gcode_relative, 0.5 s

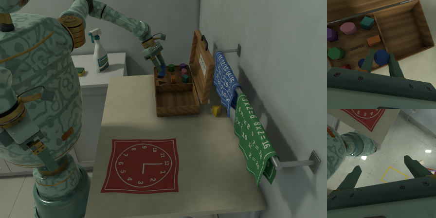R 319 -236 351, 6 17 -98, 94 -34 0, 110. L 254 596 136, 50 -5 -87, -8 -100 1, 35. Base. Camera 778 -525 805, -34 72 -60, 92 40 -4

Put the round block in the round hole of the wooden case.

T2 G91 G1 X-29.7 Y47.3 Z-24.6 A0.3 B-0.3 C0.0 S29.1
